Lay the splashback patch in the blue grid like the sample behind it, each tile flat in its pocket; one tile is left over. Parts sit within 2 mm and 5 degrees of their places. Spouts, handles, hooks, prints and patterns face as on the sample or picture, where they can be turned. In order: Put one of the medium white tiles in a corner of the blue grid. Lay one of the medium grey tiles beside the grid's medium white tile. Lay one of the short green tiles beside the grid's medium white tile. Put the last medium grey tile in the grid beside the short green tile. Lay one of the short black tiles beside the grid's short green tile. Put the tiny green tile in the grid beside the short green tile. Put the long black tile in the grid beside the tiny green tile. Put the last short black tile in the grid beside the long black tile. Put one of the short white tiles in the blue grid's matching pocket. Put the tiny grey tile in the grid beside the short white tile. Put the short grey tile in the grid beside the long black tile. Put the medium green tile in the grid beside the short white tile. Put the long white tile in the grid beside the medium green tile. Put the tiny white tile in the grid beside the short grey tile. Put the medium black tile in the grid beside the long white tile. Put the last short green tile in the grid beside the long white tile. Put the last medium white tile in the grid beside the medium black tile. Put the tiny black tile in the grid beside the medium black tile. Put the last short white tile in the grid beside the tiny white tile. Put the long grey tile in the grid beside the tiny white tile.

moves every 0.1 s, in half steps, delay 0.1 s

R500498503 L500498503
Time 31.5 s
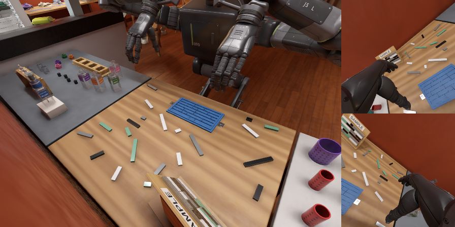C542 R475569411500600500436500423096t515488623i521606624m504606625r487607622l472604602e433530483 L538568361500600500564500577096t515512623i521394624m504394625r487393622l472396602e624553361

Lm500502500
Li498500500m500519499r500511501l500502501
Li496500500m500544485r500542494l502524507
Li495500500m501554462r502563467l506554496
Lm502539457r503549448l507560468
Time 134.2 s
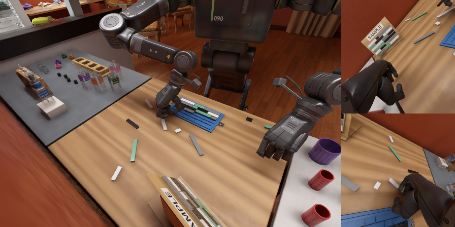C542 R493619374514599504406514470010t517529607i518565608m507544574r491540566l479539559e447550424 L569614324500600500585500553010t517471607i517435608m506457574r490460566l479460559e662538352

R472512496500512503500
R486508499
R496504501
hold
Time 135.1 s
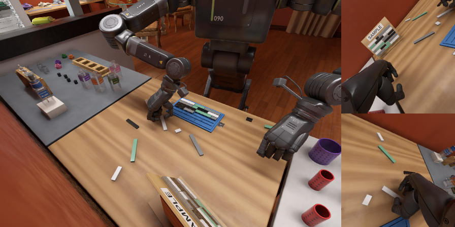C542 R487623373512599503403513477010t517529607i518565608m507544574r491540566l479539559e447551425 L569614324500600500585500553010t517471607i517435608m506457574r490460566l479460559e662538352

R500512503
R500510503
R500506503
R499502501
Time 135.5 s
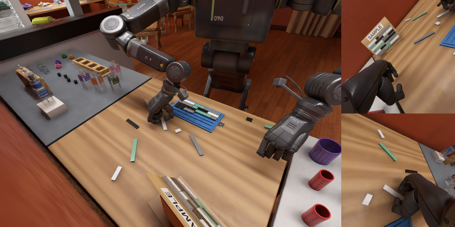C542 R487625373513599503403513477010t517529607i518565608m507544574r491540566l479539559e447552425 L569614324500600500585500553010t517471607i517435608m506457574r490460566l479460559e662538352

hold
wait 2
Rt500505500i500495500
hold
Ri500495500
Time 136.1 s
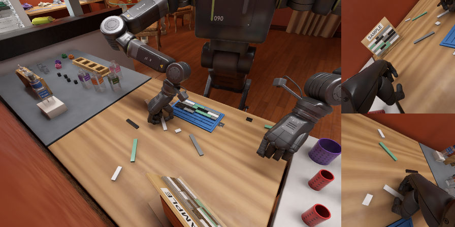C542 R487626373512599503403513477007t517532607i518562608m507544574r491540566l479539559e447552425 L569614324500600500585500553010t517471607i517435608m506457574r490460566l479460559e662538352

Ri500495500
Rt500501500i500495500
Rt500498500i500499500
Rt501501498i501498498m500500499r499500499
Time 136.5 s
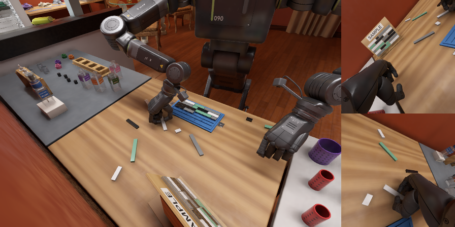C542 R487626373512599503403513477003t517533607i518558608m507544574r491540566l479539559e447552425 L569614324500600500585500553010t517471607i517435608m506457574r490460566l479460559e662538352

Rt501502498i501497498m500500497r500500497l500500498
Rt501504498i501496498r500500497l501500497
Rt500504498m500500497r500500497
Rm500500497r500500497l501501497
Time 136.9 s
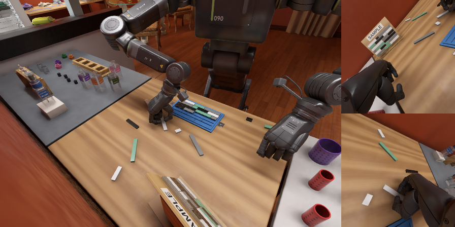C542 R487626373512599503403513477003t518533607i519558608m507544571r490540563l479539557e447552425 L569614324500600500585500553010t517471607i517435608m506457574r490460566l479460559e662538352

Rm500500497r500500497
Rm500500497r500500497l500500498
Rm500500497r500501498l500501498 L497498503
R500492503 L487498504500506500500
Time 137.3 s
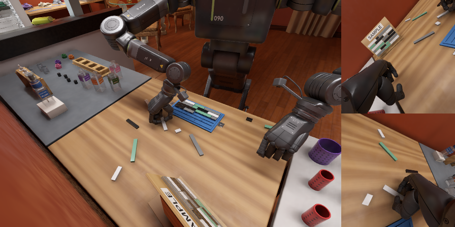C542 R487626373512599503403513477003t518533607i519558608m507544567r490540559l479539554e447552425 L569614324500600500585500553010t517471607i517435608m506457574r490460566l479460559e662538352

R501482501m500501498r499501499l500501499 L474500505500514500500
R504476504 L454502507501526499500
R511474509500496500500r500501499 L435504509500538497500
R525472515500492500500 L413506515502552496500
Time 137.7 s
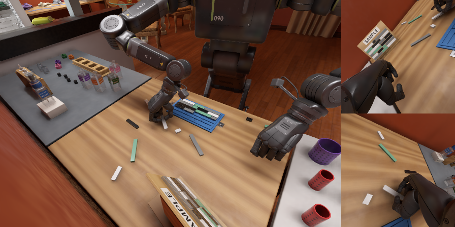C542 R488622374512599503404513477003t518533607i519558608m507545565r490541558l479541553e447551425 L562615325501600501591499541010t517471607i517435608m506457574r490460566l479460559e655539347

R537472520500488497500 L400506522502560496500
R553478525500484497500e511496482 L397506527500564494500
R561486528501480499500e516500477 L400506533499564496500
R567492528501478499500e521506472 L405504539499566496500
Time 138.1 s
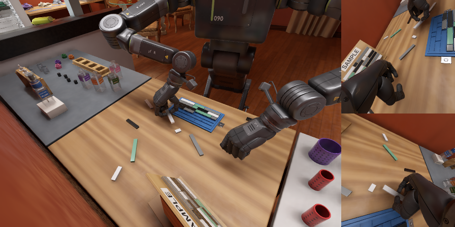C542 R497618377513599504406514468003t518533607i519558608m507545565r490542558l479541553e449550422 L543617330505600500600495500010t517471607i517435608m506457574r490460566l479460559e633540338

R568496524502476496500e524508473 L409502543499566496500
R570500520502472496500 L413500548497564497500
R569498512503470497500 L416496551497564497500
R571498505503468497500 L420498558497566497500e389516507
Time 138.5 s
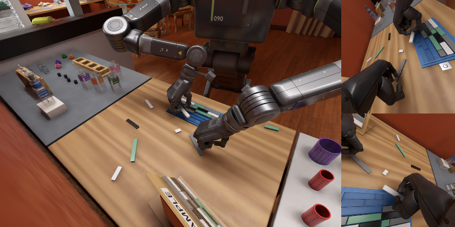C542 R511617382514599508414516451003t518533607i519558608m507545565r490542558l479541553e455552415 L524617338507600496589492455010t517471607i517435608m506457574r490460566l479460559e611544336

R565498497503466497500 L426498561497564497500e386508513
R556498486502468496500 L433500563497562497500
R546500479502470496500 L440504561496558498500
R538504476501474499500 L450510555496548498500
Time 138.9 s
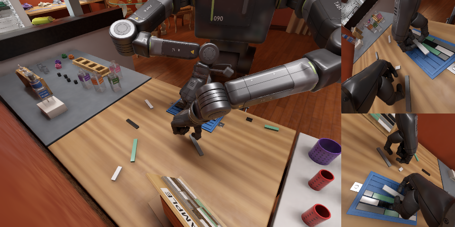C542 R524617380513598513428519433003t518533607i519558608m507545565r490542558l479541553e461552409 L509618351507599492560489421010t517471607i517435608m506457574r490460566l479460559e589547341

R526508478501480499500 L463514545496538498500
R516510482501486499500 L478514532497526500500
R509510489500492497500 L488510519499516501500
R504508496499496499500 L497508508
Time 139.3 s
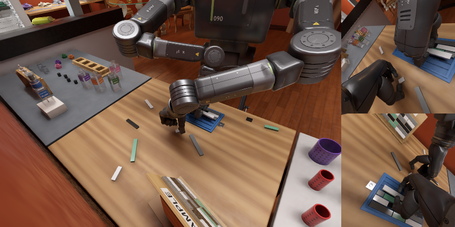C542 R528619376512598516438520424003t518533607i519558608m507545565r490542558l479541553e463552407 L502621359505599488539487409010t517471607i517435608m506457574r490460566l479460559e579549345

R503504500 L498504504500502500500
hold
R501500501
hold
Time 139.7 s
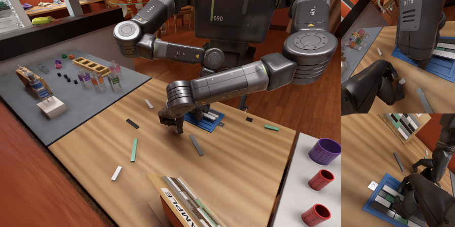C542 R529620375513598516439520424003t518533607i519558608m507545565r490542558l479541553e463553407 L501622360505599488537487408010t517471607i517435608m506457574r490460566l479460559e578550346

hold
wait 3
L504498499
R503498500e503492494
hold
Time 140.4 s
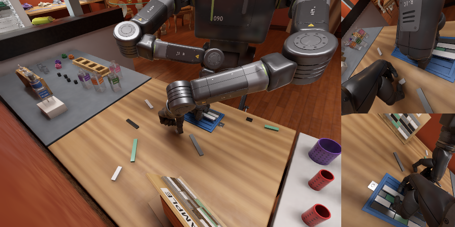C542 R529621376513598516439520424003t518533607i519558608m507545565r490542558l479541553e464553407 L501622359505599488537487408010t517471607i517435608m506457574r490460566l479460559e579550345

hold
hold
R500504503500502500500 L503506503
R500512503 L504512502
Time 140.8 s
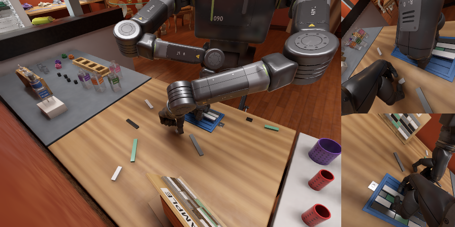C542 R529621375513598516438520424003t518533607i519558608m507545565r490542558l479541553e464552407 L502622359505599488537487408010t517471607i517435608m506457574r490460566l479460559e579550346

R501512504501502501500 L504516502
R503508503 L503512500
R504502502 L501508501
R504500499499500499500 L501506501
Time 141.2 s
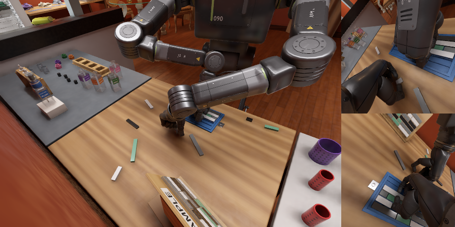C542 R529623376512598516437521425003t518533607i519558608m507545565r490542558l479541553e464554407 L502625359505599488537487408010t517471607i517435608m506457574r490460566l479460559e579552346

R503498497497500497500
R499500499497500497500
R500500500497500497500
R500500500
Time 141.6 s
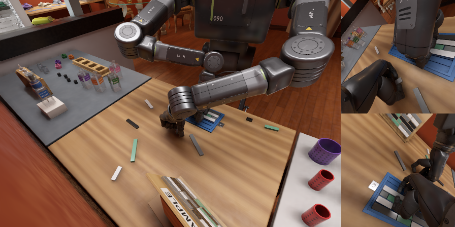C542 R529624375514598515438521424003t518533607i519558608m507545565r490542558l479541553e464554408 L502626359505599488537487408010t517471607i517435608m506457574r490460566l479460559e579552346

hold
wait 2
Rt500502499i500498499 Lt501496500i501505500
Rt499500500i500499500
Rt500499500i500501500 Li500505500
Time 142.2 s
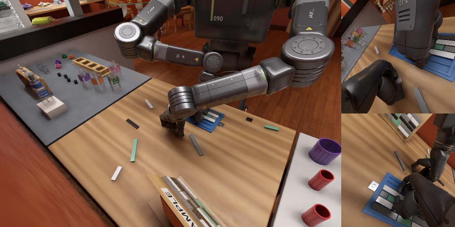C542 R529624375515598515438521424003t518533607i519558608m507545565r490542558l479541553e463554408 L502626359505599488537487408007t518469607i518437608m506457574r490460566l479460559e579552346

Rt500498500i500502500 Lt500498499i500505500
Rt501497500i500503500 Li501505500
Rt500498500i499504500m500499503r500500502l500500502 Lt500498500i501505500
Rm500499505r500499504l500499504 Lt500500499i500502499r500500499
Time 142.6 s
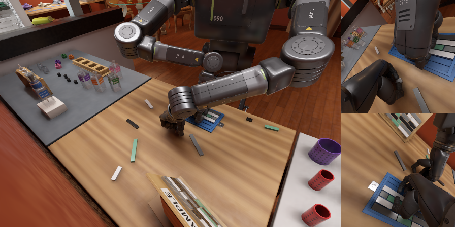C542 R529624375515598515438520424007t518531607i519560608m507545565r490542558l479541553e463554408 L502626359505599488537487408003t518467607i519442609m506457574r490460566l479460559e579552346

Rm500499507 Lt500497497i500503497m500500497r500500497l500500498
Ri500501500r499500504l500500503
Rr500500502l500500502 Lt501495498i501505498m500500497r500500497l501500497
Rr500500502 Lm500500497r500500497
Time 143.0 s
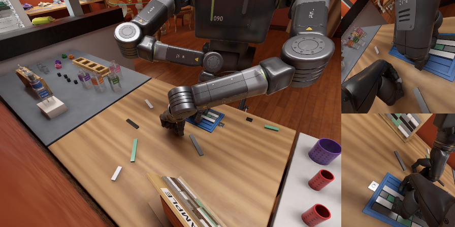C542 R529624375515598515438520424008t518530607i518563608m507543572r490541563l478540557e463554408 L502626359505599488537487408002t518467606i518442608m506457571r491460564l479460557e579552346

Lm500500497l500500498
Rr500499501l501499501 Lt500496498m500500497r499500497l500500498
R501496501t500499500i500502500r500499501 L501496501
R501490501 L501490501m500500497r500499498l500499498
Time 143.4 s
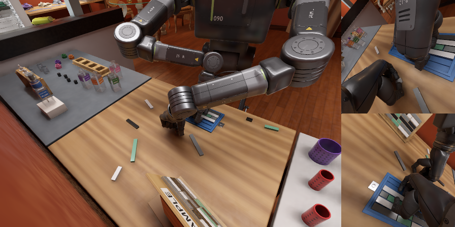C542 R529624375515598515438520424008t518530607i518563608m507543573r490540564l479539558e463554408 L502626359505599488537487408002t518467607i518442609m506457568r490460560l479460555e579552346

R501482504m500500501 L501482501e500484494
R499476514r500500501 L504476502500494500500
R495474527l500500501 L507472502500488500500m500499499r499499499l500499499
R484478550499500501500 L514472503499476501500
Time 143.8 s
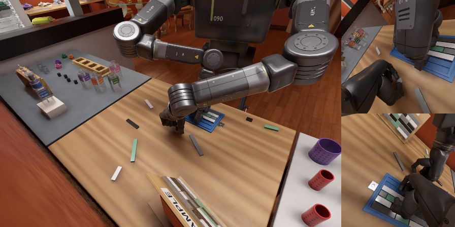C542 R529620377515598514438520424010t518529607i518565608m507543573r490540565l479539559e462553408 L502622359505599488540487409002t518467607i518442609m506457565r490459559l479459553e580549344

R468482571497500503500m500500501e463492531 L521472505497464500500
R439490576498500504500e443484550 L527478508497450500500
R413494565498500504500e425474575 L526486511496442501500
R390498537498500504500e414462596 L525492515497438503500
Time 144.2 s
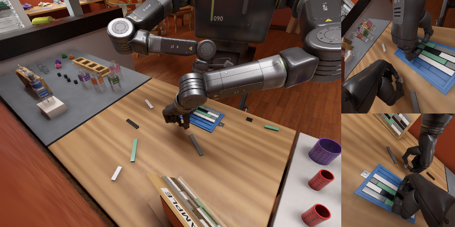C542 R519617390513598513437518424010t518529607i518565608m507543574r490540566l479539560e451550419 L507618360508599488563486424003t518467607i518442609m506456565r490459558l478458552e591544339

R376498511497500503500e418450609 L522496518499438501500
R372500485e432448609 L521498519499438499500
R374498470500500503500e448450597 L518498519497436500500
R377496456498500504500e466456578 L515498522497436500500
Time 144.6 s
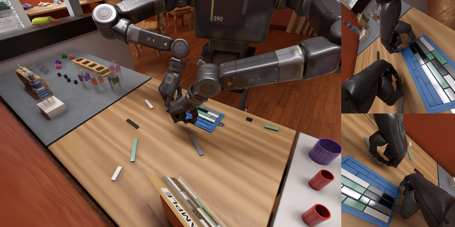C542 R494617391511599512437516424010t518529607i518565608m507543574r490540566l479539560e436539440 L511617364513599490590484458003t518467607i518442609m506456565r490459558l478458552e596537337

R383498450e478466559 L512500524499438499500
R390500446497500503500e487474539 L509498524497438497500
R396506447 L507498529496436498500
R415508453 L503496530496436498500
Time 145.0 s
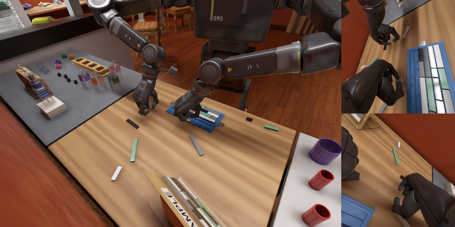C542 R470618381509599511437514424010t518529607i518565608m507543574r490540566l479539560e433533450 L514617369517598495598483501003t518467607i518442609m506456565r490459558l478458552e596540337

R435512462 L500498533499436499500
R458512476 L497498535499438499500
R478510485 L496498537497438497500
R490506493497500503500 L493498539499440496500
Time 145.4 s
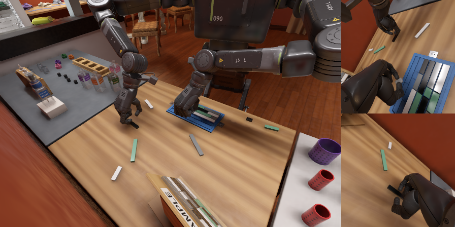C542 R457621374509599511437514424010t518529607i518565608m507543574r490540566l479539560e433534450 L513617376519598502588482544003t518467607i518442609m506456565r490459558l478458552e588548341

R499502499 L492500538499444496500
L492504532499454499500
R503498500 L493510525499464499500
L497512517499474499500
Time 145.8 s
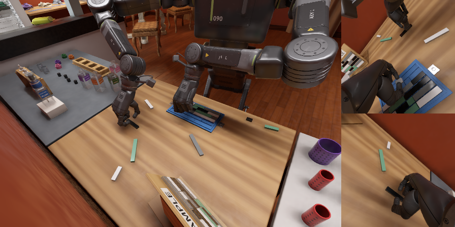C542 R456622373508599509437513423010t518529607i518565608m507543574r490540566l479539560e433534450 L511618384519598509564481575003t518467607i518442609m506456565r490459558l478458552e579555347

L498510510499484499500
L500508506e490502507
hold
L501500501
